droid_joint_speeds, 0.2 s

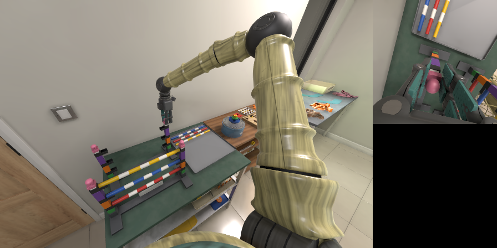R joints 139 32 27 97 -48 -60 -66, 777 -282 299, 1 1 -100, -99 -11 -1, 26. Torso joints 679. Base. Camera 124 -45 745, 71 -42 -57, -51 -86 0

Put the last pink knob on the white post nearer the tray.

[-0.04, 0.01, 0.01, 0.02, -0.04, 0.03, 0.03, 0.87, 0.002, 0.000, 0.000, 0.00]
